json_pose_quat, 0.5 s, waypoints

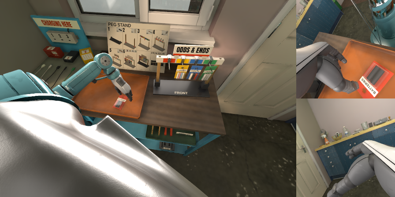R 233 -493 100, 93 16 -34, 25 -93 25, 96, tips 15 -12 123, 21 106 124, 4 106 125. L 329 381 68, 6 10 -99, -9 99 9, 39, tips 15 -10 124, 15 -84 126, 6 -44 74. Base. Head 38 55. Camera 108 44 602, 45 35 -82, 62 -79 0
{"right": {"position": [0.233, -0.493, 0.100], "rotation": [0.030, 0.798, 0.179, 0.575], "gripper": 0.096, "thumb": [0.015, -0.012, 0.123], "index": [0.021, 0.106, 0.124], "middle": [0.004, 0.106, 0.125]}, "left": {"position": [0.329, 0.381, 0.068], "rotation": [0.032, -0.046, 0.997, 0.047], "gripper": 0.039, "thumb": [0.015, -0.010, 0.124], "index": [0.015, -0.084, 0.126], "middle": [0.006, -0.044, 0.074]}, "base": [0.000, 0.000, 0.000], "head": [0.664, 0.968]}

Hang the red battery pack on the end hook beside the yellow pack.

{"right": {"position": [0.232, -0.493, 0.101]}, "left": {"position": [0.301, 0.410, 0.056], "rotation": [-0.112, -0.143, 0.983, -0.012], "thumb": [0.014, -0.010, 0.124]}, "base": [0.000, 0.001, 0.000], "head": [0.662, 0.967]}
